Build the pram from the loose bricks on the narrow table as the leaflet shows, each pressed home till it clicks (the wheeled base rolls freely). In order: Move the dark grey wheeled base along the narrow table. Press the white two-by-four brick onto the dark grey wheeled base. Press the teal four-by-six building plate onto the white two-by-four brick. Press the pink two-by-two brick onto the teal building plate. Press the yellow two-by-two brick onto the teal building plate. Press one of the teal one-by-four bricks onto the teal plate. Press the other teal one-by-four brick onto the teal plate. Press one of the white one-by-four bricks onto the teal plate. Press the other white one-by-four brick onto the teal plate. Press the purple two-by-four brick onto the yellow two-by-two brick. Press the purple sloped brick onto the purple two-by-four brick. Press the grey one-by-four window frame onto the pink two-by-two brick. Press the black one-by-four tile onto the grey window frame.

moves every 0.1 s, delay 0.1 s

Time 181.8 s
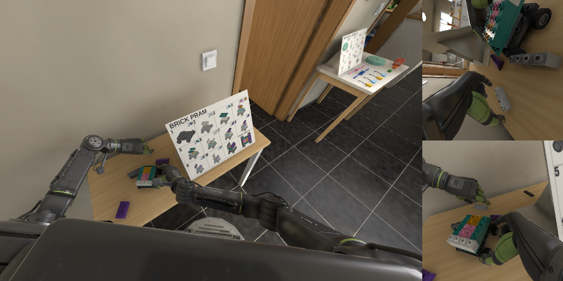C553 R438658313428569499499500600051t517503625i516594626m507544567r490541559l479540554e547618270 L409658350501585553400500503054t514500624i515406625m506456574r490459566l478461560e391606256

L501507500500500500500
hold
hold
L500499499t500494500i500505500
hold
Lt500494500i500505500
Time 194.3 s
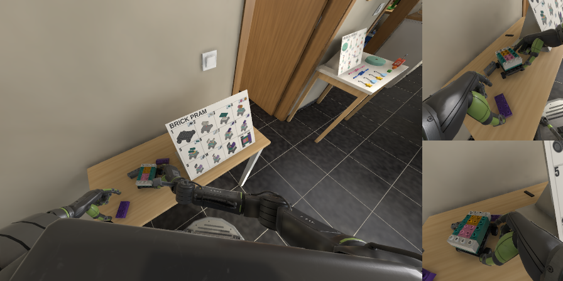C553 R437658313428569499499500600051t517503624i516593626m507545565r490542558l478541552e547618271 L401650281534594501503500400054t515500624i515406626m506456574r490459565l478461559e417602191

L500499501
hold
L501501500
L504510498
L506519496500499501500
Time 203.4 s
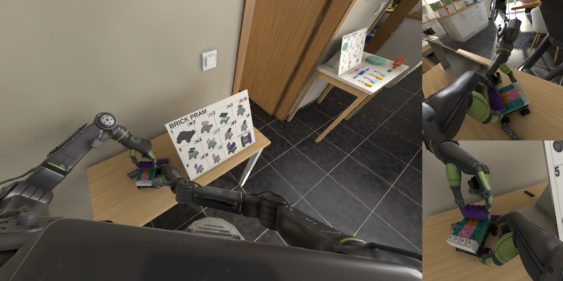C554 R437658312427569499498500600051t517503624i516594626m507544567r490541559l479541554e547618270 L426639323501594466400500497038t515488624i516416626m506455563r490457556l478458551e383591270

hold
L501499500
L503500500
L505500500
L507499499
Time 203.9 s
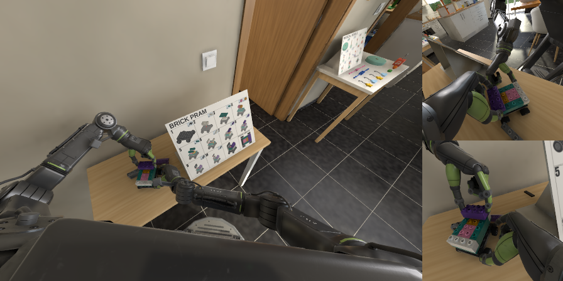C553 R438658313428569499498500600051t517503624i516594626m507544567r490541559l479541554e547618270 L426639323501594466400500497038t515489624i515417625m506455563r490457556l478458551e383591271

L506499498
L504500497
L501500497
L498500498
L496500498
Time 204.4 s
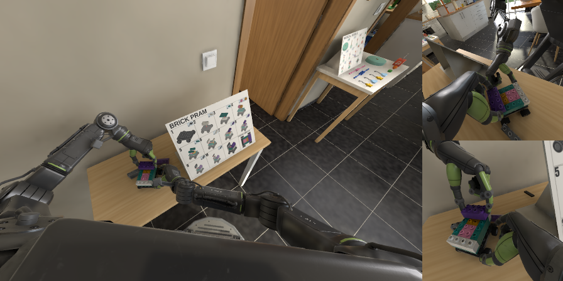C554 R438658312428569499498500600051t517503624i516594626m507544567r490541559l479541554e548618270 L427639322501594467400500497039t514490624i514418625m506455563r490457556l478458551e383591270

L496499498
L497499499
hold
L501499500
L502500500
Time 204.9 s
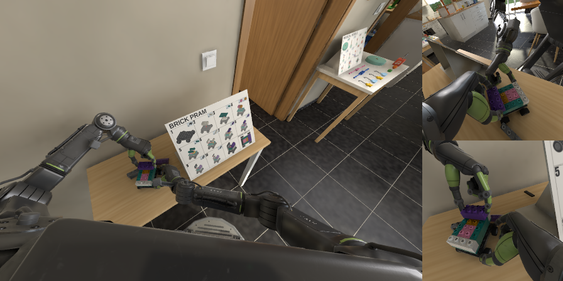C554 R437658312427569499498500600051t517503624i516593626m507544567r490541559l479541554e547618270 L426639322501594466400500497038t514489624i514417625m506455563r490457556l478458551e382591270

L502502500
L502504499
L502506499
L502507498
L502507498
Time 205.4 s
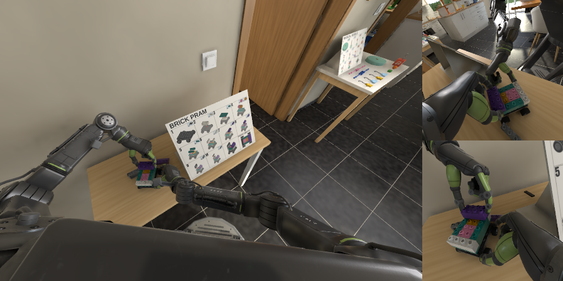C553 R437658313428569499498500600051t517503624i516594626m507544567r490541559l479541554e547618271 L426640323501594467400500497038t515489624i515417625m506455563r490457556l478458551e383591271

L501506498
L501501499
L501496499
L501496499
hold
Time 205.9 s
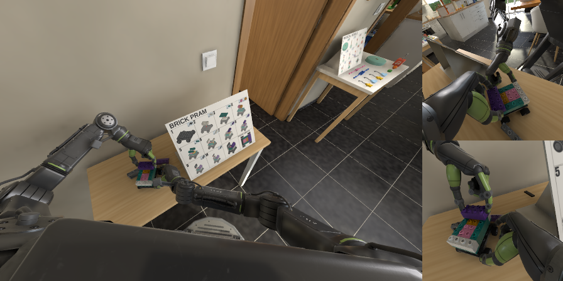C554 R437658312427569499498500600051t517503624i516593626m507544567r490541559l479541554e547618270 L426639322501594466400500498038t514489624i514417625m506455563r490457556l478458551e383591270

Rt495507500i500493500m500500499r499501499
hold
hold
Rl500500499
Rt495504501i499495501 L501497500
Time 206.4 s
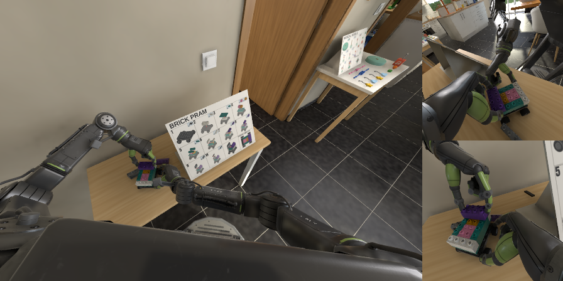C554 R438658312427569499498500600051t517503624i517594625m507544566r490542559l478541553e548618270 L426639322501594466400500497038t514489624i514417625m506455563r490457556l478458551e383591270

Rt496503501i499497501m500500501l500499500
Rt497502500i499498500m500500502r500499502l501499502 Lt501474496i503525496
Rt496506500i499494501 L501497500500500500500t500491500i501508500
Rt496508500i499492501 Lt500501500i500499500
Lt500503500i499497500
Ri500491501 Lt500504500i499495500
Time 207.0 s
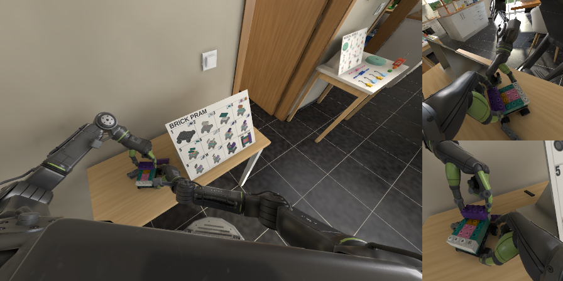C554 R438658312428569498498500600052t517502624i516594626m507544568r490541561l479540555e548618270 L427639322501594466400500497041t514492624i514416625m506455563r490457556l478458551e383591270

Lt500508500i500491500m500501505r500502504l500502504
Lt501506500i501495500m500502507r500501503l500501503
Lt501503500m500502507r500502507l501502505
L500498498t501499500m500500506r500501504l501500503
L501490499t500499500m500499504r500500504l500500503
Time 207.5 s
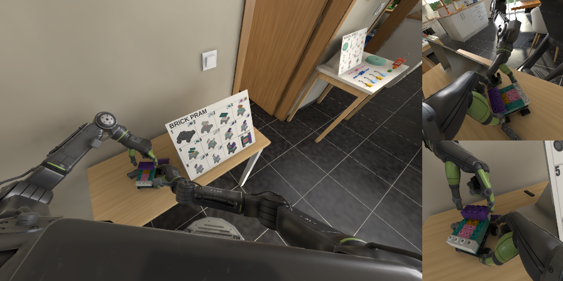C554 R438658312428569499498500600052t517502624i516594626m507544568r490541561l479540555e547618270 L426639322501594466400500497051t515499624i515409625m506458570r490459561l478460555e383590270

L501483499t500499500m500499503r500500502l500500502
L500487499r500500502
Lr500500502l500500501
L501499499r500500502l500500501
Lt500494500i500505500r500501501l501501502
